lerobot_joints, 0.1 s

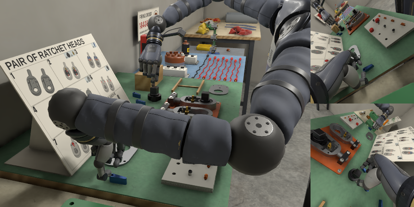R joints 113 34 -128 92 -32 45 111, 519 -96 79, 0 0 -100, -6 100 0, 23, tips 15 20 124, 15 73 126, 6 43 75, -10 41 66, -21 39 59. L joints 36 64 -27 78 104 -97 -88, 460 432 23, -1 0 -100, 5 100 0, 13, tips 18 -27 106, 17 -67 108, 7 -43 74, -10 -40 66, -22 -39 59. Torso joints 681. Base. Camera 195 964 422, 27 -89 -37, -96 -29 0
{"right_j1.pos": 112.6, "right_j2.pos": 34.0, "right_j3.pos": -128.5, "right_j4.pos": 92.2, "right_j5.pos": -32.5, "right_j6.pos": 44.7, "right_j7.pos": 111.2, "right_grip.pos": 24, "right_thumb_x.pos": 14.9, "right_thumb_y.pos": 20.4, "right_thumb_z.pos": 124.0, "right_index_x.pos": 15.3, "right_index_y.pos": 73.0, "right_index_z.pos": 125.8, "right_middle_x.pos": 6.4, "right_middle_y.pos": 43.3, "right_middle_z.pos": 74.5, "right_ring_x.pos": -9.9, "right_ring_y.pos": 40.5, "right_ring_z.pos": 65.5, "right_little_x.pos": -21.3, "right_little_y.pos": 38.8, "right_little_z.pos": 59.4, "left_j1.pos": 35.6, "left_j2.pos": 64.5, "left_j3.pos": -26.5, "left_j4.pos": 78.4, "left_j5.pos": 104.5, "left_j6.pos": -97.2, "left_j7.pos": -87.6, "left_grip.pos": 13, "left_thumb_x.pos": 17.6, "left_thumb_y.pos": -27.2, "left_thumb_z.pos": 106.2, "left_index_x.pos": 17.3, "left_index_y.pos": -66.8, "left_index_z.pos": 107.7, "left_middle_x.pos": 6.6, "left_middle_y.pos": -43.4, "left_middle_z.pos": 74.1, "left_ring_x.pos": -9.7, "left_ring_y.pos": -40.4, "left_ring_z.pos": 66.1, "left_little_x.pos": -21.6, "left_little_y.pos": -38.7, "left_little_z.pos": 59.3, "t1.pos": 680.9, "forward.pos": 0.0, "left.pos": 0.0, "turn_left.pos": 0.0}

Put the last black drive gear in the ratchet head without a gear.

{"right_j1.pos": 113.2, "right_j2.pos": 34.0, "right_j3.pos": -129.1, "right_j4.pos": 93.0, "right_j5.pos": -32.6, "right_j6.pos": 43.2, "right_j7.pos": 112.7, "right_grip.pos": 24, "right_thumb_x.pos": 15.0, "right_thumb_y.pos": 20.2, "right_thumb_z.pos": 124.0, "right_index_x.pos": 15.1, "right_index_y.pos": 73.0, "right_index_z.pos": 125.8, "right_middle_x.pos": 6.3, "right_middle_y.pos": 43.4, "right_middle_z.pos": 74.9, "right_ring_x.pos": -10.0, "right_ring_y.pos": 40.6, "right_ring_z.pos": 65.1, "right_little_x.pos": -21.3, "right_little_y.pos": 39.1, "right_little_z.pos": 59.1, "left_j1.pos": 35.6, "left_j2.pos": 64.5, "left_j3.pos": -26.5, "left_j4.pos": 78.5, "left_j5.pos": 104.5, "left_j6.pos": -97.1, "left_j7.pos": -87.6, "left_grip.pos": 14, "left_thumb_x.pos": 16.8, "left_thumb_y.pos": -27.1, "left_thumb_z.pos": 107.1, "left_index_x.pos": 17.0, "left_index_y.pos": -66.8, "left_index_z.pos": 107.6, "left_middle_x.pos": 6.6, "left_middle_y.pos": -43.4, "left_middle_z.pos": 74.2, "left_ring_x.pos": -9.7, "left_ring_y.pos": -40.3, "left_ring_z.pos": 65.4, "left_little_x.pos": -21.4, "left_little_y.pos": -38.7, "left_little_z.pos": 59.4, "t1.pos": 680.9, "forward.pos": 0.0, "left.pos": 0.0, "turn_left.pos": 0.0}
